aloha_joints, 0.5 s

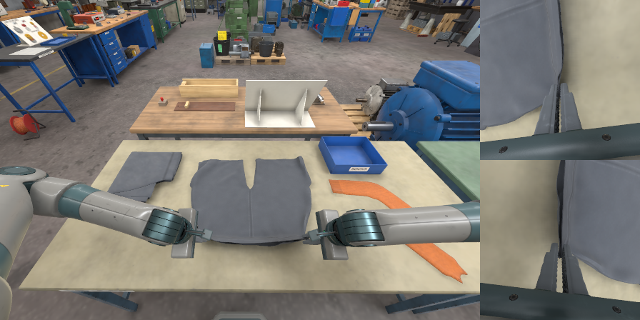R joints 67 61 -108 141 35 -66 2, 407 -234 58, 29 17 -94, 96 -2 29, 8. L joints 69 42 -109 139 34 -76 15, 412 130 57, 29 -18 -94, -96 1 -30, 4. Torso joints 788. Base. Head 0 45. Camera 137 -1 716, 71 0 -70, 0 -100 0
[1.201, 0.733, -1.911, 2.433, 0.596, -1.326, 0.262, 0.03, 1.176, 1.057, -1.891, 2.460, 0.602, -1.159, 0.040, 0.06, 0.788, 0.000, 0.000, 0.000, -0.001, 0.779]

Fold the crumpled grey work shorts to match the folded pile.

[1.125, 0.721, -1.963, 2.438, 0.529, -1.327, 0.303, 0.05, 1.104, 1.050, -1.948, 2.465, 0.523, -1.148, 0.084, 0.06, 0.789, 0.000, 0.000, 0.000, -0.001, 0.779]
